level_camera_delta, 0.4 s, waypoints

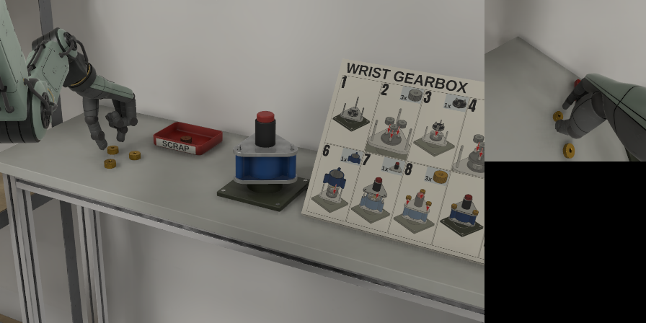R -287 671 1629, 5 100 -1, 67 -3 74, 16, tips 19 31 149, 20 81 150, 8 52 89, -13 48 80. Camera 708, 0 41 91, 100 0 0

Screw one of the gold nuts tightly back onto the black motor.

R502518500501499500497t500504500i500497500m500500500r500500500
